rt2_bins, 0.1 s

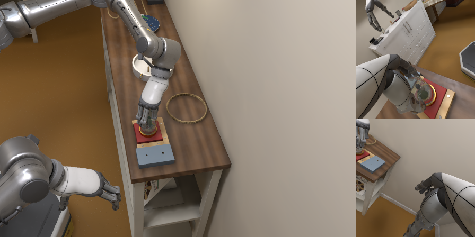R 571 -254 204, 0 0 -100, 94 34 0, 104, tips 9 -10 133, 25 112 135, 7 113 135, -11 113 131. L 631 151 97, -1 1 -100, 16 99 1, 61, tips 12 -12 134, 26 -90 136, 7 -90 136, -11 -44 69. Camera 793 -674 995, -5 68 -73, 98 16 8

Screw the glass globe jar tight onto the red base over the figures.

0 128 128 128 128 128 128 0 128 128 128 128 128 128 128 128 128 128 128 128 128 128 128 127 127 162 105 128 128 128 128 128 128 128 128 128 128 128 128
